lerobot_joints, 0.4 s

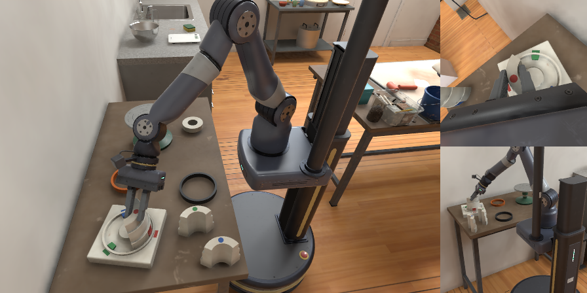R joints -27 38 90 56 32 94, 513 340 127, 23 62 -75, 93 -36 -1, 24. Torso joints 515. Base. Camera 357 750 700, -11 -75 -65, -99 12 3
{"j1.pos": -26.8, "j2.pos": 38.1, "j3.pos": 89.7, "j4.pos": 56.3, "j5.pos": 32.2, "j6.pos": 94.5, "grip.pos": 22, "t1.pos": 515.1, "forward.pos": 0.0, "left.pos": 0.0, "turn_left.pos": 0.0}

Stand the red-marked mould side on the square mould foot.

{"j1.pos": -27.1, "j2.pos": 38.2, "j3.pos": 89.5, "j4.pos": 54.6, "j5.pos": 31.9, "j6.pos": 96.0, "grip.pos": 33, "t1.pos": 515.0, "forward.pos": 0.0, "left.pos": -0.1, "turn_left.pos": 0.0}
